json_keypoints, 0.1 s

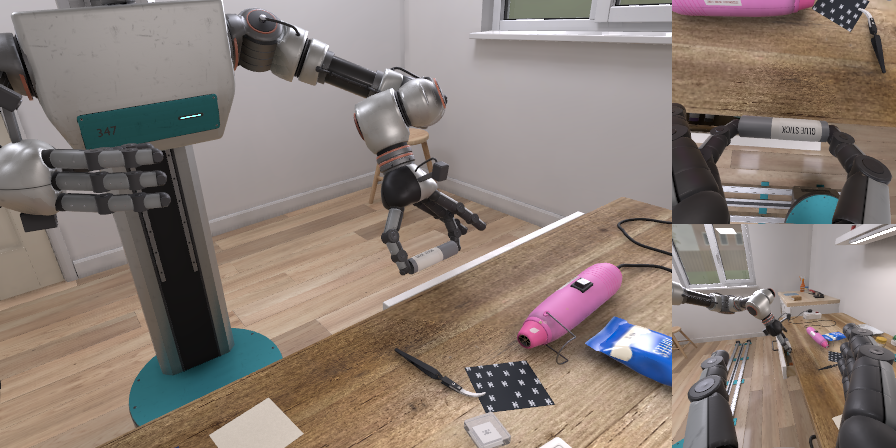R 542 -85 281, 11 99 -7, 99 -11 4, 126, tips 0 -75 145, 23 74 147, 0 74 147, -23 74 147. L 593 298 52, 51 2 -86, 4 -100 0, 93, tips 0 56 145, 23 -103 129, 0 -55 146, -23 -103 129. Camera 1098 -151 434, -79 44 -43, 51 85 -7
{"right": {"points": [528.3, -204.1, 289.6, 469.5, -77.1, 278.2, 614.6, -93.4, 284.3], "thumb": [0.0, -75.3, 145.1], "index": [23.0, 73.6, 146.7], "middle": [0.0, 73.6, 146.7], "ring": [-23.0, 73.6, 146.7]}, "left": {"points": [532.5, 295.6, 155.9, 595.2, 241.8, 52.2, 591.0, 354.7, 52.6], "thumb": [0.0, 55.8, 144.8], "index": [23.0, -102.5, 129.0], "middle": [0.0, -54.9, 146.3], "ring": [-23.0, -102.5, 129.0]}}

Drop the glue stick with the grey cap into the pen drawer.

{"right": {"points": [528.5, -204.2, 289.5, 469.6, -77.2, 278.0, 614.6, -93.4, 284.1]}, "left": {"points": [524.0, 307.3, 151.5, 586.0, 260.7, 47.6, 582.4, 359.0, 47.9], "thumb": [0.0, 49.9, 145.0], "index": [23.0, -102.9, 128.5], "middle": [0.0, -44.3, 147.3], "ring": [-23.0, -102.9, 128.5]}}
